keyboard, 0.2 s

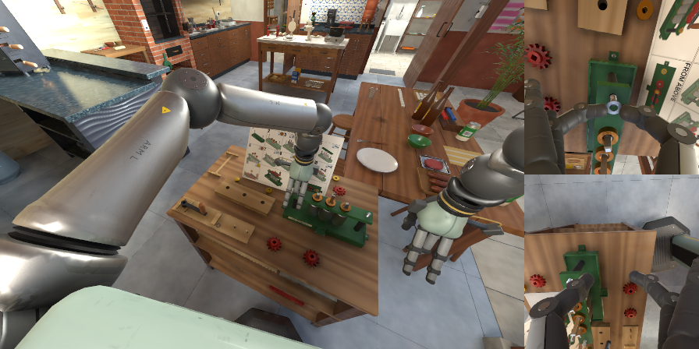R 387 446 202, 0 100 1, -38 0 -93, 46, tips 0 -33 145, 23 100 131, 0 31 147, -23 101 131. L 136 520 428, 2 100 2, 38 -2 93, 13, tips 0 18 129, 23 -92 138, 0 -12 131, -23 -81 143. Base. Camera 677, 0 72 69, 100 0 0

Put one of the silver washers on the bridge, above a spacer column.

L> a1 f8 x13
